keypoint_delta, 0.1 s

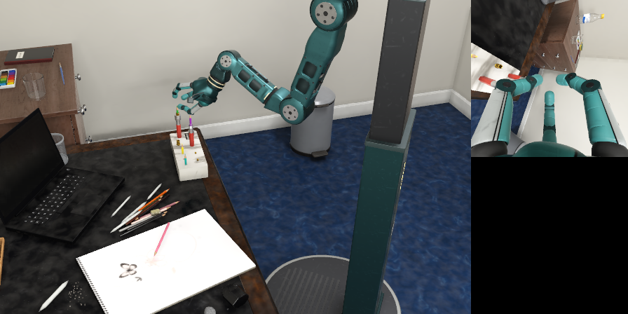R -197 912 1723, -76 49 43, -8 -72 69, 27, tips 0 -22 152, 19 11 152, -19 11 152. Base. Camera 1145, -1 56 83, 100 1 0

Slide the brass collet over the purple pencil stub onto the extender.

R489490500502505495525536505t500500500i500500500m500500500 B500500500
